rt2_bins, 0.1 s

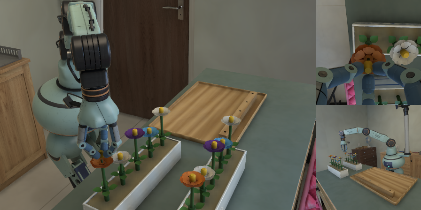R 462 -469 224, -1 0 -100, 51 86 -1, 10, tips 0 -16 146, 13 7 146, -8 5 144. Base. Camera 918 -985 699, -44 77 -46, 87 48 -3

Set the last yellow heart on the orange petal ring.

0 128 128 127 128 128 128 255 128 128 128 128 128 128 128 128 128 128 128 128
